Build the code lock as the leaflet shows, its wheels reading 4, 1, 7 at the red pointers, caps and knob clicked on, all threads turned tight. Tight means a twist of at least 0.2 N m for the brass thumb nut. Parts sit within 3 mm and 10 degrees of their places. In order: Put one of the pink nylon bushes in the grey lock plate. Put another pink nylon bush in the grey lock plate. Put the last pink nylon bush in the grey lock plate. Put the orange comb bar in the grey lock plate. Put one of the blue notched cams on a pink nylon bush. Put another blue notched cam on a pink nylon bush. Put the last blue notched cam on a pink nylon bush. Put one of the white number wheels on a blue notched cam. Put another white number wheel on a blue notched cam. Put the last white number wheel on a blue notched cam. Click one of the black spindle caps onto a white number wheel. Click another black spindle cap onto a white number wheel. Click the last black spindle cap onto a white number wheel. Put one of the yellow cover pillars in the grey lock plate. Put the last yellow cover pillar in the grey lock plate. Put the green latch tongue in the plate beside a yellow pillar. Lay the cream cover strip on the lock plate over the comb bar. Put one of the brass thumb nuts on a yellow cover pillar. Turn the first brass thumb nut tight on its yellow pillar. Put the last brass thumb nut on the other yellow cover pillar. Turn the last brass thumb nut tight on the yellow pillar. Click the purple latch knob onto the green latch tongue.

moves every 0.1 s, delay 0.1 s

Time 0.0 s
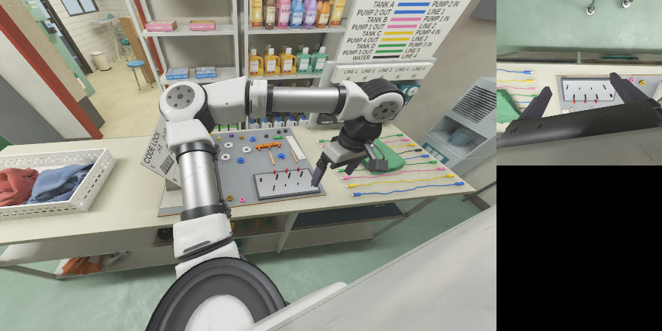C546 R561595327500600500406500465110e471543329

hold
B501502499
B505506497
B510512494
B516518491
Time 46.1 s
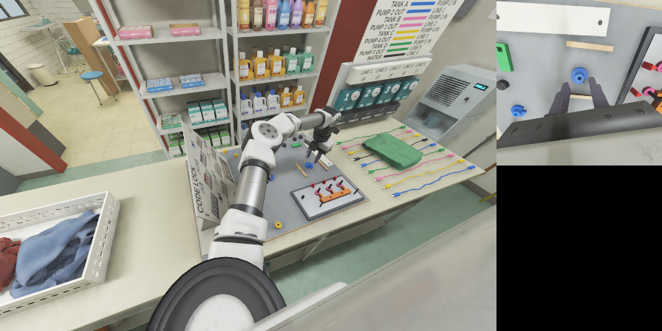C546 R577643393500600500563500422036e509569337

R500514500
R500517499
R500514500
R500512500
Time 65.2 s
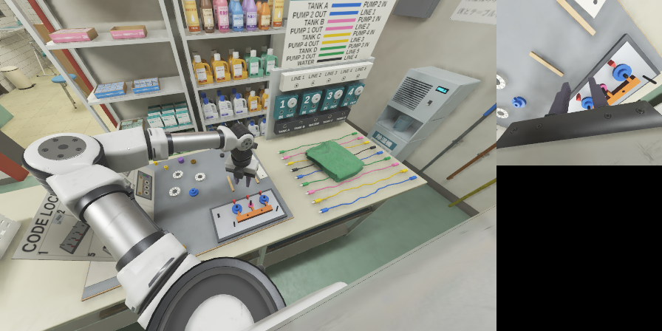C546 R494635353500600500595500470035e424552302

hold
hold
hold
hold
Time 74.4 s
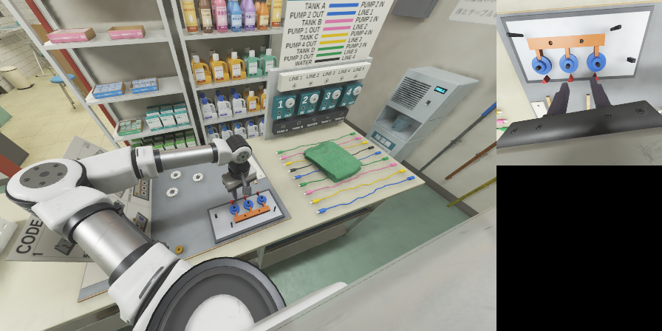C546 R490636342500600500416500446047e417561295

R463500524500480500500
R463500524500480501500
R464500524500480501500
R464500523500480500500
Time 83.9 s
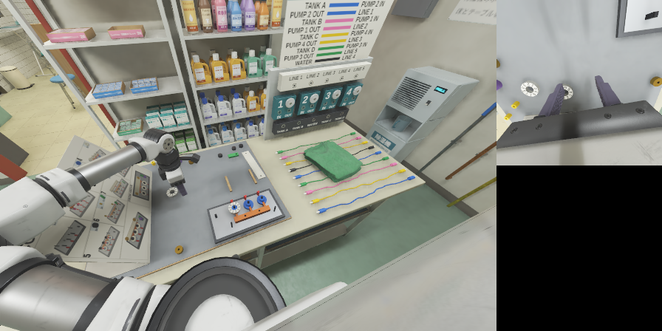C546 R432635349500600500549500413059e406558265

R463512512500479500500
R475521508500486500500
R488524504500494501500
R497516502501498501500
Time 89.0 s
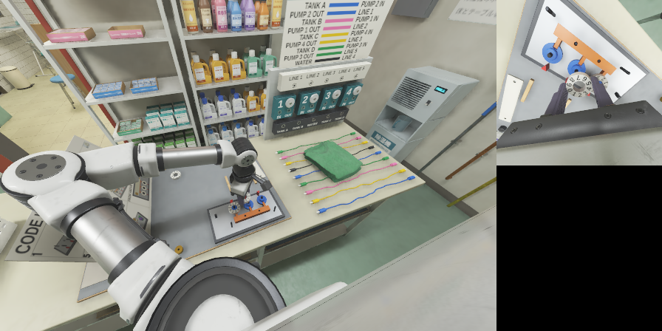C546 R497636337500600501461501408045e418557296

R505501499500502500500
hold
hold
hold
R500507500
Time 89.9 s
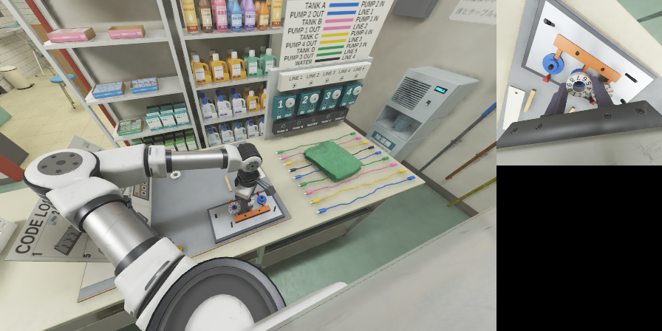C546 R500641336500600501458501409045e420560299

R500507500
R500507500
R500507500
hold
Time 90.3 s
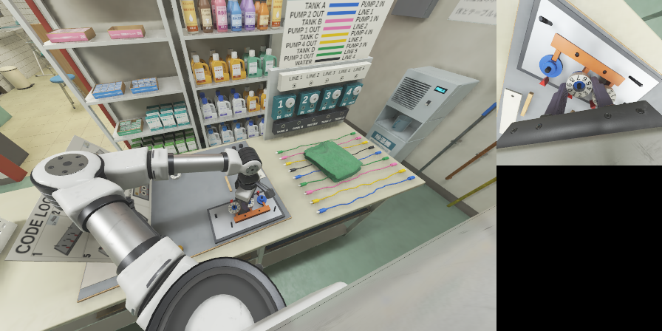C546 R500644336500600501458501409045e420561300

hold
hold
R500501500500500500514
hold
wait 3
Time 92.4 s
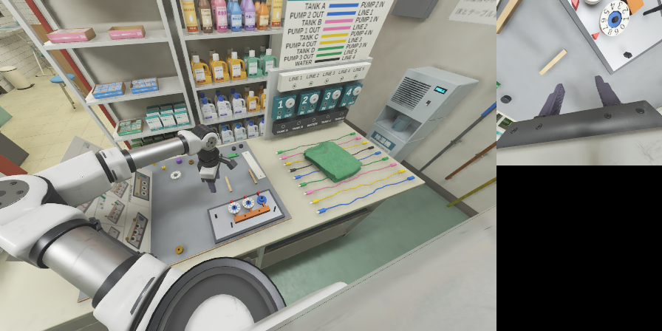C546 R464635354500600500494500400059e411559283

R451500525500485501500
R450500525500485501500
R450500525500485501500
R450500524500485500500
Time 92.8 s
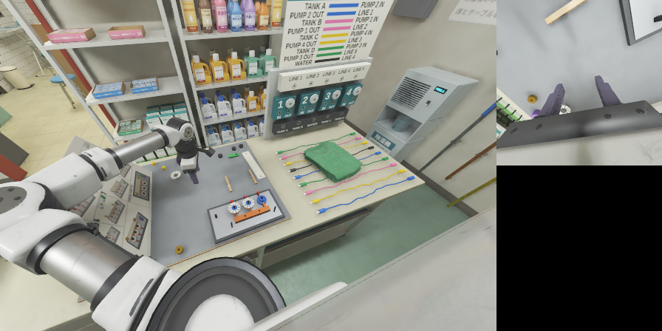C546 R443635364500600500516500401059e410561282

R451501524501485500500
R451505524501485501500
R455511522500487501500
R470520516500491501500
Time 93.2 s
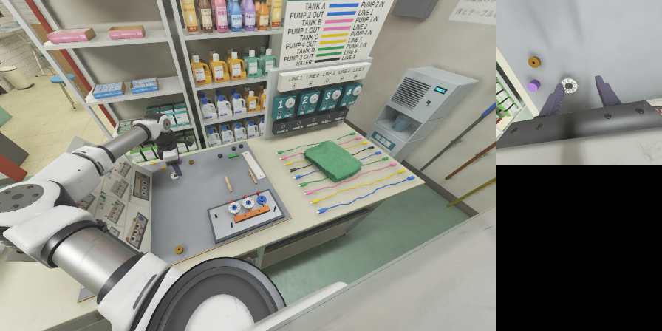C546 R422636374501600500538499407059e411564286

R486526508
R496518503501499501500
R500507501
hold
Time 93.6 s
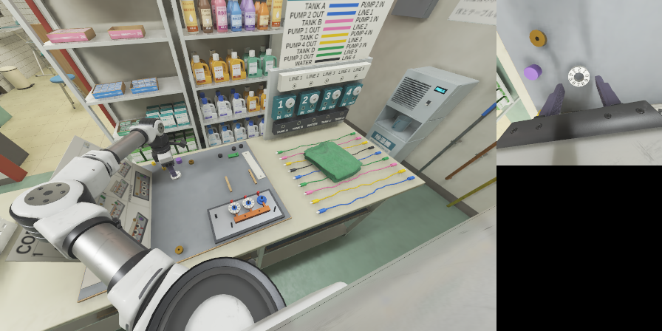C546 R414645379501600500545499411059e413570290

hold
R500507500
R501514499
R501516499500499500500
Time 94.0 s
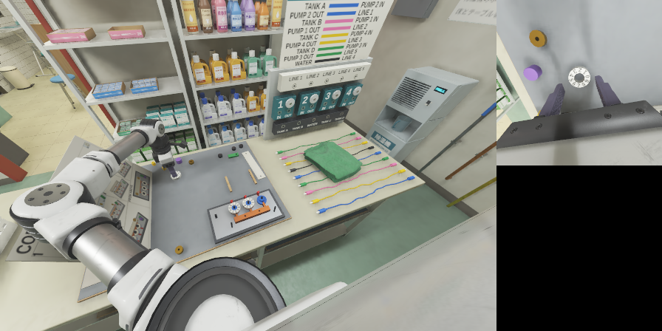C546 R414646379500600500545500411059e413571290

R501514500
R500513501
R500511500
R500507500
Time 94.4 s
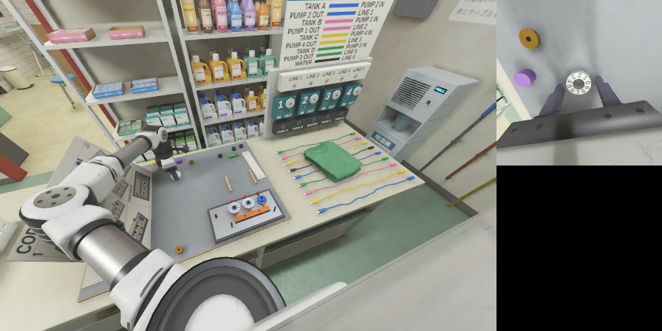C546 R414652379500600500546500411059e413574291

hold
hold
R500500500500500500477
hold
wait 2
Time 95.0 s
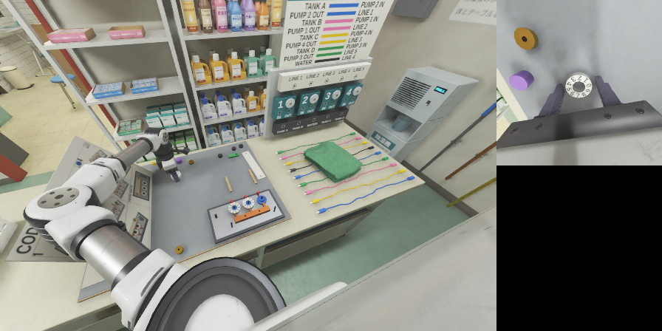C546 R414654379500600500546500411059e413575291

hold
hold
hold
hold
R500484500500500500490
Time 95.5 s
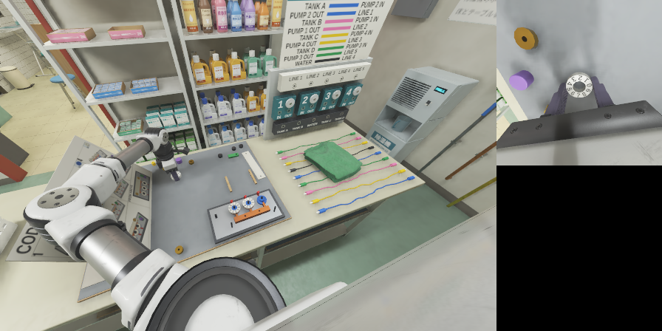C546 R414654379500600500546500411045e413575291

R503469499
R515462494500498500500
R529465490500496500500
R539475485499494500500
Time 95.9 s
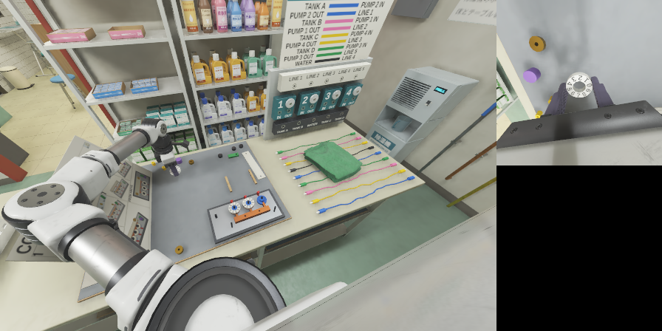C546 R418642377500600500548501412045e412569289

R547485483499493499500
R550493481500492499500
R551497481500492500500
R551499481500492500500
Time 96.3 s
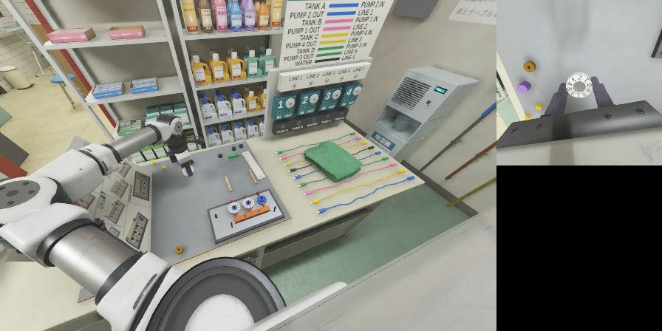C546 R437636370500600500557501418045e411561285

R552500482499493499500
R551500482499493499500
R551500482500492499500
R550500481500492500500
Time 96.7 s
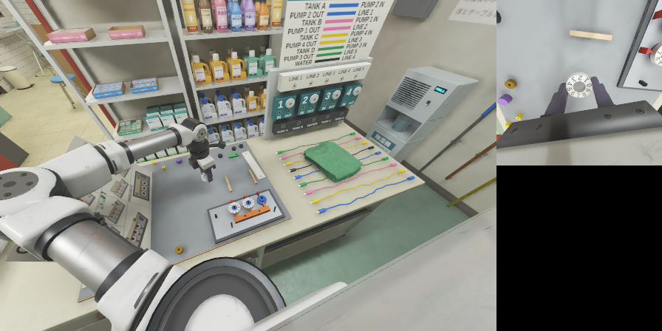C546 R459635362500600500565500424045e413557286

R551500481500493500500
R551500481500493500500
R551500481500492499500
R550500482500492499500
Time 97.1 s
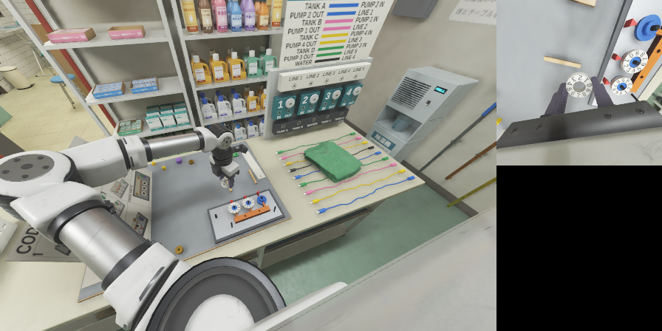C546 R481635353499600501573501432045e417554292

R550500482499492500500
R551500482499493500500
R549501482500493500500
R542503484500494499500
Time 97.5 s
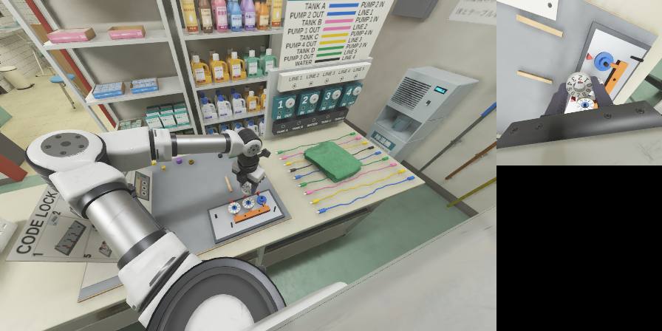C546 R502636345499600500580501441045e425552303

R533504488500495499500
R519503493
R506501498500499500500
R500500500
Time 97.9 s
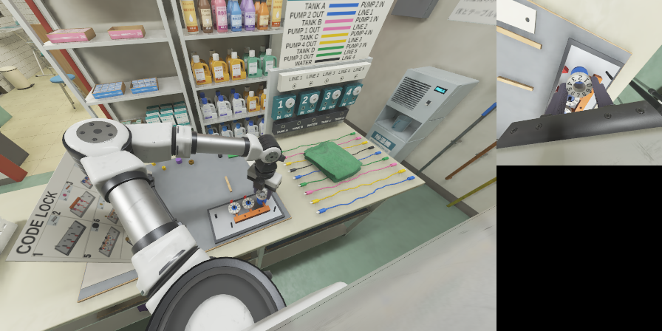C546 R514637341500600500584500446045e433551311

hold
R500502500
R500508500
R500514500
R500514500
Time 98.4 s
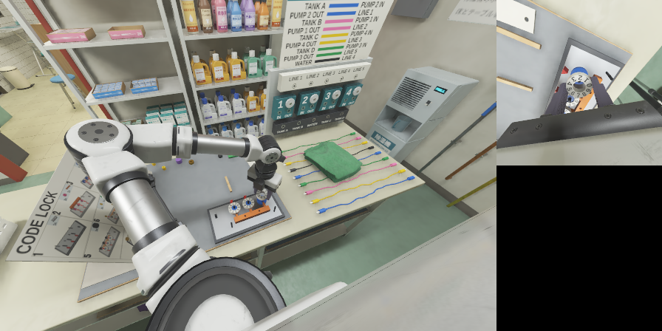C546 R513638341500600500584500446045e433552311

R499511500
R500508500
R500507500
R500507500
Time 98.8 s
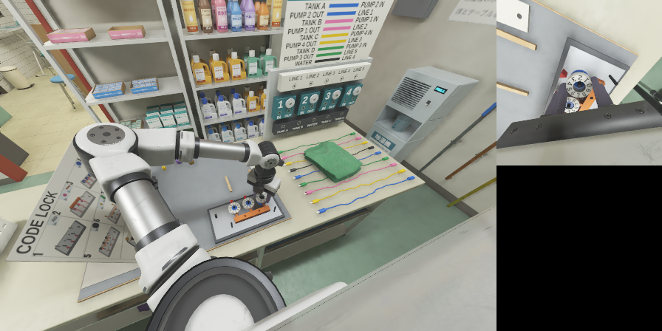C546 R513643341500600500584500446045e433555313

R500507500
hold
R500501500
hold
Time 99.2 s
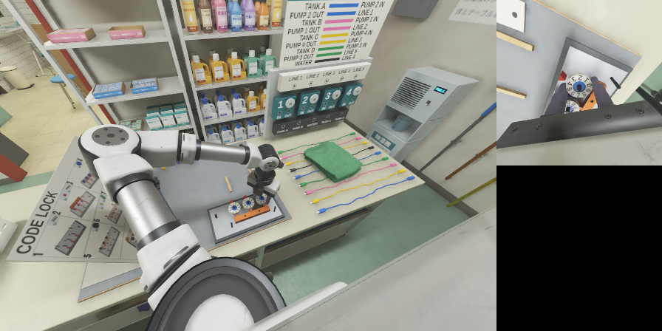C546 R513646341500600500584500446045e434556313

hold
R500501500500500500514
hold
hold
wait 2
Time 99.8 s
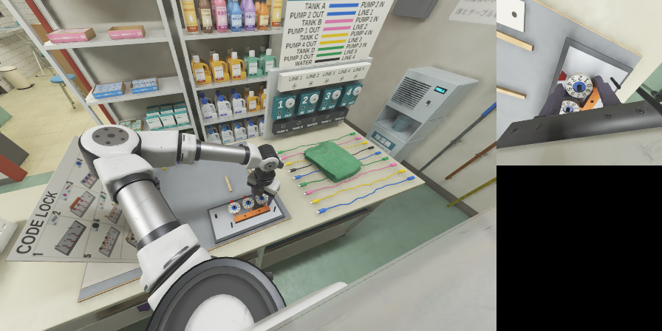C546 R513646341500600500584500446059e434556313

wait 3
R498486503
R494473509500500500478
R484474522
R474484536500499500500
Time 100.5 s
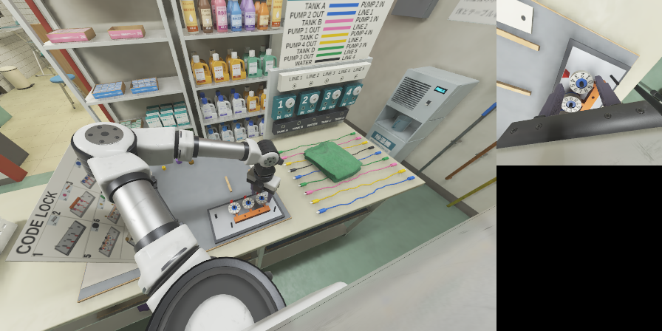C546 R512640343500600500584500446059e433553312

R468493543
R468498545500498500500
R468500545
R468500545
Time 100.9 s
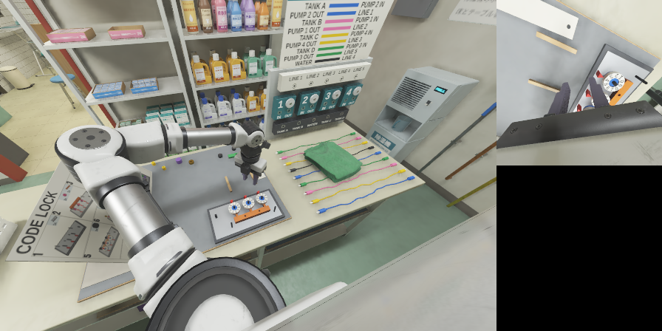C546 R500636359500600500585500447037e430554309

R468501544500499500500
R468501544
R467500545501499501500
R467500545501498501500
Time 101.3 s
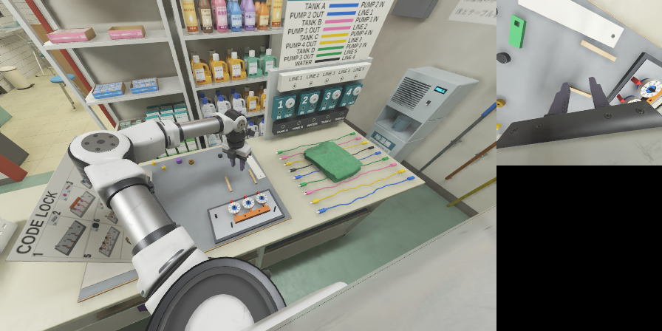C546 R487636378501600499586499448037e431558311

R468501545
R469503545501499500500
R469507545501499500500
R470511543
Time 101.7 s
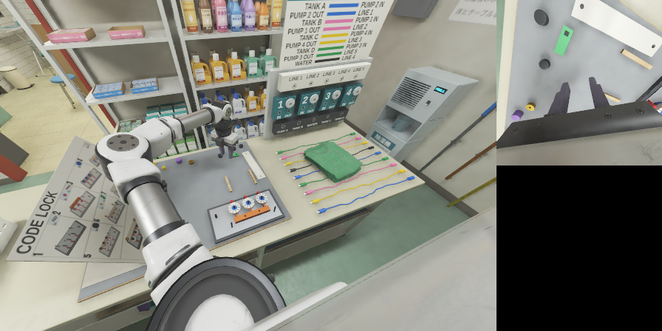C546 R473637397500600499587499450037e436563317

R476517533501499501500
R485521522
R493516511
hold
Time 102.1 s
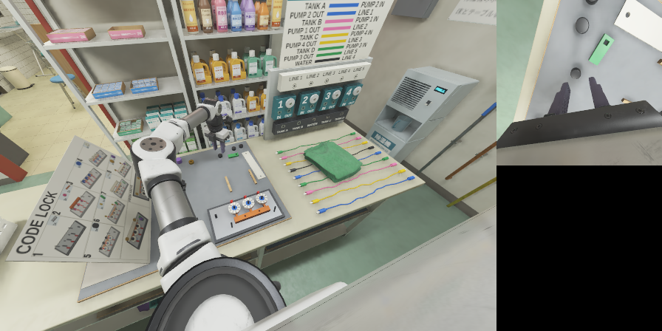C546 R463643411501600499587499451037e444571324

R500500501
hold
hold
R501508500
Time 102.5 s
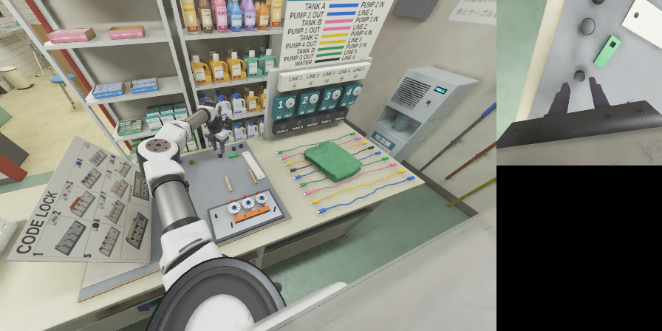C546 R463645412500600500587500451037e445573325

R501514500
R501516500
R501514501
R501513500
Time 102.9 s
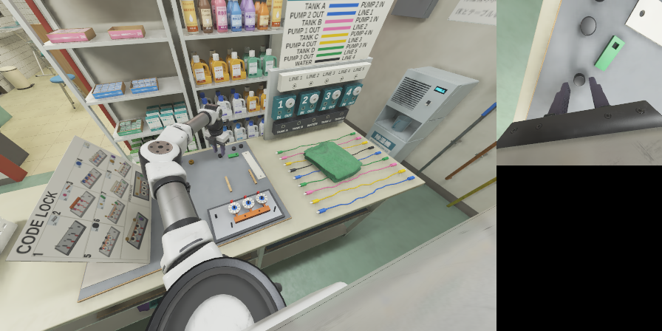C546 R463649412500600500587500451037e446575325

R500511500
R499507500
hold
hold
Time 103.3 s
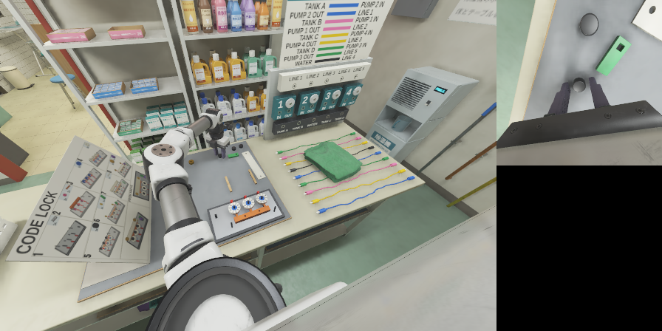C546 R463654412500600500587500451037e446577326

R500500500500500500477
hold
hold
hold
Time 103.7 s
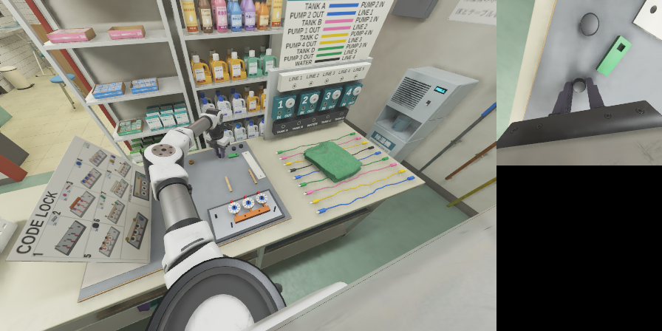C546 R463654412500600500587500451023e446577326

hold
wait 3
R500484500
R501468497
R505461484
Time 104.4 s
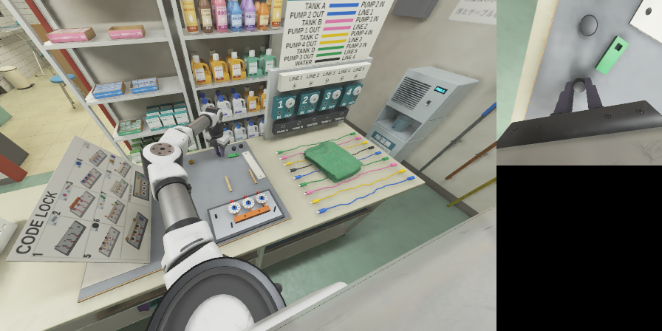C546 R463650412500600500587500451023e446576325

R510466469
R512476457
R514486451
R515493447
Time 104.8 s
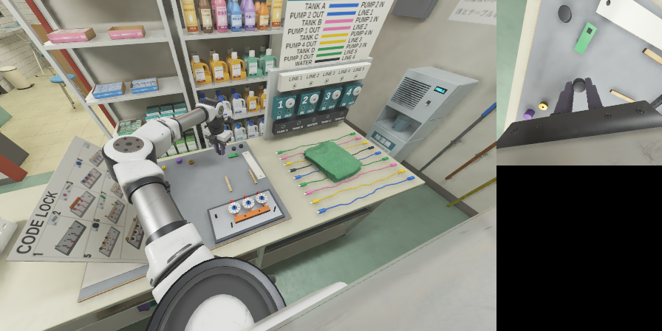C546 R467637399499600501587501451023e436565317

R516497446
R516499446
R516500446
R516501446
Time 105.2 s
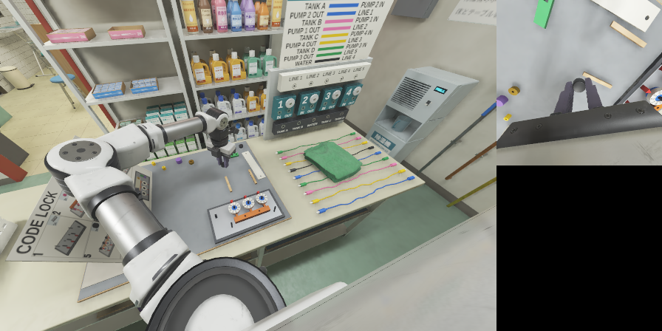C546 R473635376499600501587501451023e425558305

R517501446
R517501447499500499500
R516501447
R516501446e490494478
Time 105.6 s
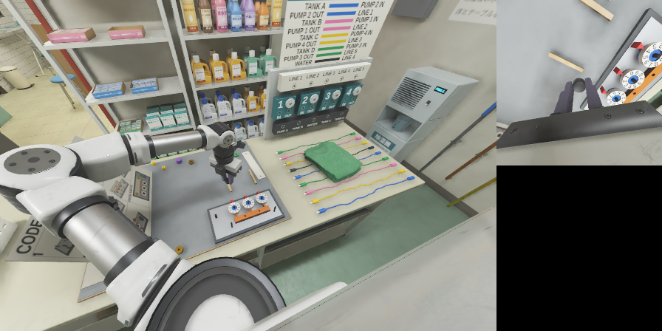C546 R480636354500600501587501451023e419552294

R516501447
R513503455
R510504466
R507504481
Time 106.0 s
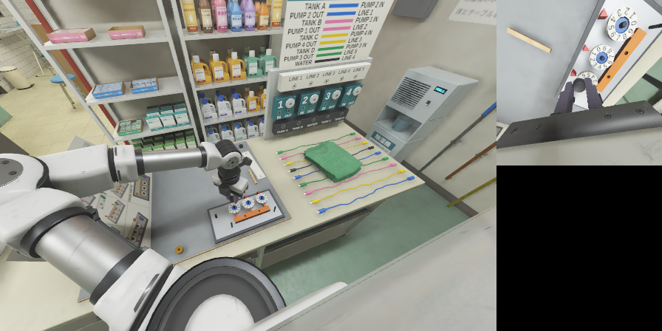C546 R485637334500600501587501451023e415549286

R503502493499499500500
R500500499
hold
hold
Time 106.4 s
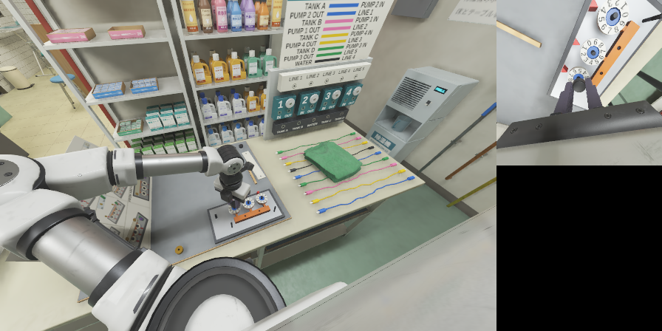C546 R486637331500600500588500452023e415549285

hold
R500505501
R500510501500501499500
R499510501
R499507500
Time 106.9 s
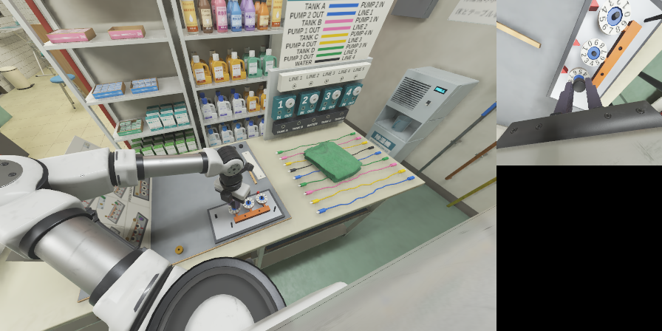C546 R486639331500600500587500451023e415550285

R500506500
R500506500
R500507500
R500506500
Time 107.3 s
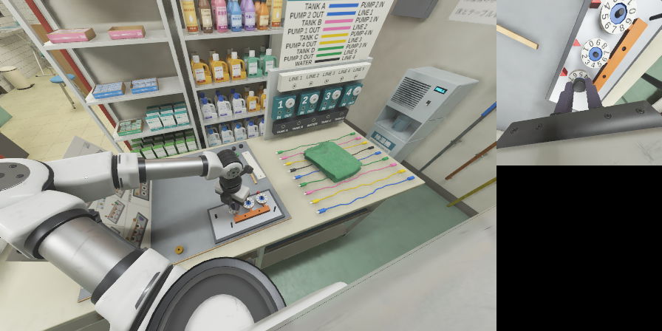C546 R486642331501600500587499451023e414552286

R500509500
R500510500
hold
hold
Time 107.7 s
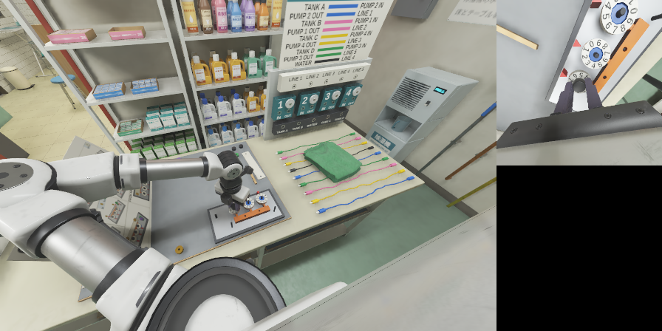C546 R486643332500600500587500451023e414552287

R500510499
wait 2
R500504500
R500499500
R500498500
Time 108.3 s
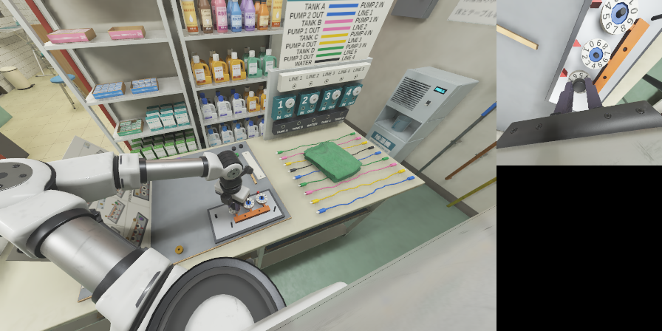C546 R486642331500600500587500451023e414552286

hold
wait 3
R500497500500500500514
hold
hold
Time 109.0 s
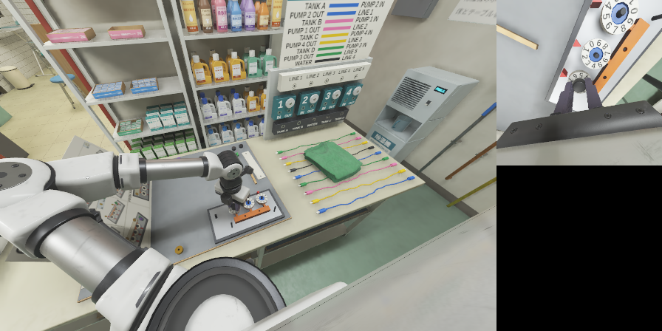C546 R486642331500600500587500451023e414552286

hold
R500499499
hold
hold
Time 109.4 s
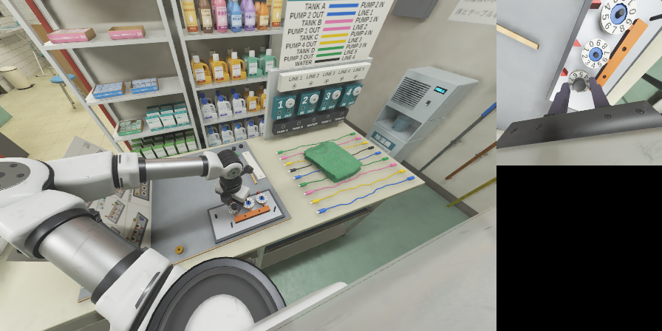C546 R486642331500600500587500451037e414552286

hold
R500486505
R500475513501499500500e499500497
R498478531502498500500e499512506
